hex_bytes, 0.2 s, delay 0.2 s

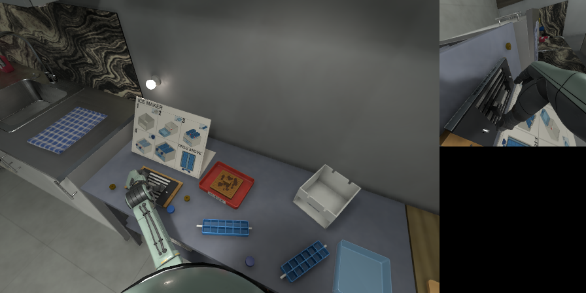R -321 819 539, 29 74 61, -90 0 44, 75, tips 19 -9 148, 20 118 151, 7 52 89, -13 48 79. Base. Head -18 47. Camera 881, 0 73 68, 100 0 0

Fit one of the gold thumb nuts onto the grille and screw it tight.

7F88007F580080080057C800800800800800800800800800800800800800800800800800
